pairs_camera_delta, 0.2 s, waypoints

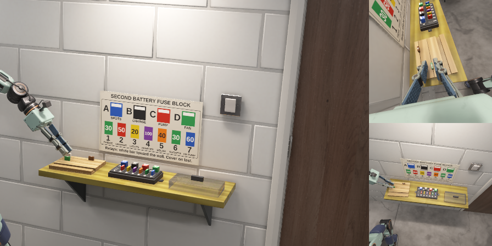R -460 99 1849, 64 76 1, -24 21 -95, 21. Base. Camera 1355, 6 -97 -23

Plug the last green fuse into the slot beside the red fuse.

position x=+0 y=+0 z=+0 rotation rx=-0.1 ry=+0.0 rz=+0.0 | base forward=+0 left=+0 turn_left=+0.0
